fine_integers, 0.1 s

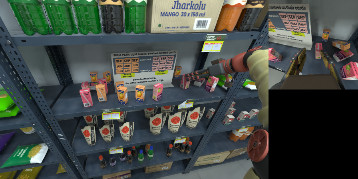R 589 -276 121, 77 25 -59, 31 -95 0, 58. Base. Head -10 32. Camera 63 173 400, 83 -15 -53, -17 -98 0
58855,-27616,12064,-26488,-4175,-13469,5753,0,0,0,-1744,5588

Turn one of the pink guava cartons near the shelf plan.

59570,-28794,11608,-26483,-4172,-13470,5753,-18,0,0,-1755,5612
